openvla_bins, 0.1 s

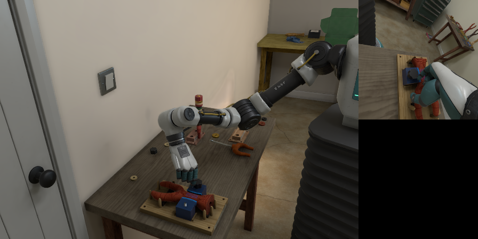R 30 213 1075, -2 85 53, 47 48 -74, 25, tips 15 19 124, 15 75 125, 7 43 74, -10 41 66, -21 39 60. Base. Camera 755, -4 -90 -44

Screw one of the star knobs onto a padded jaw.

133 125 134 129 124 128 62 128 128 128 128 130 128 128 128 128 128 128 128 128 128 128 128 128 128
